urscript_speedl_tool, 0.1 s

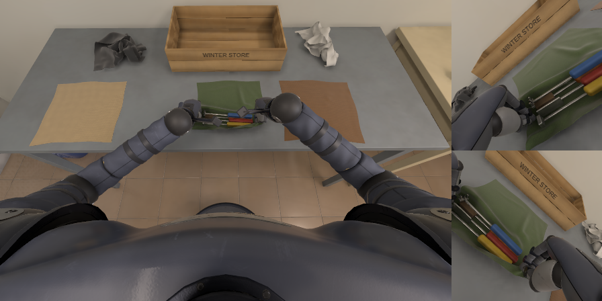R 121 549 362, 0 100 -5, -9 5 99, 0, tips 15 52 119, 21 56 125, 3 57 125, -13 50 122, -27 52 110. L -108 583 393, 0 99 13, -4 13 -99, 0, tips 14 -50 123, 22 -52 126, 5 -51 125, -13 -47 122, -28 -49 109. Base. Head 0 66. Camera 597, 0 91 41, 100 0 0

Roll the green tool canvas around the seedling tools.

speedl(in_tool([0.000, 0.000, 0.000, 0.00, 0.00, 0.00]), a=5) # right
rq_move(255) # right
set_thumb([0.000, 0.000, 0.000]) # right
set_index([0.000, 0.000, 0.000]) # right
set_middle([0.000, 0.000, 0.000]) # right
set_ring([0.000, 0.000, 0.000]) # right
set_little([0.000, 0.000, 0.000]) # right
speedl(in_tool([0.000, -0.009, -0.069, 0.00, 0.00, 0.00]), a=5) # left
rq_move(255) # left
set_thumb([-0.020, 0.140, 0.110]) # left
set_index([0.010, -0.090, 0.050]) # left
set_middle([0.003, -0.055, 0.031]) # left
set_ring([0.000, -0.014, 0.000]) # left
set_little([0.002, -0.015, 0.003]) # left
set_base([0.000, 0.000, 0.00])
set_head([0.00, 0.00])
